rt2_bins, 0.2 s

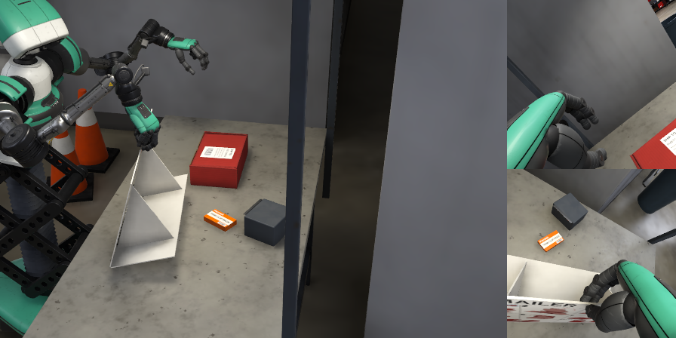R 528 -289 1109, -33 9 -94, 91 -25 -34, 0, tips 10 44 122, 24 51 123, 7 58 125, -10 43 56, -22 41 51. L 567 254 1118, 50 -9 -86, -85 15 -50, 36, tips 15 -22 124, 24 -72 125, 6 -72 125, -10 -40 66, -21 -39 60. Base. Camera 1120 -1942 2071, -14 84 -52, 99 16 0

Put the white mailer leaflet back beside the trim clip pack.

0 127 129 128 128 128 113 255 128 128 128 128 128 128 128 127 126 128 128 128 128 128 128 128 128 128 128 128 128 159 128 128 128 128 128 128 128 128 128 128 128 128 128 128 128 128 128 128
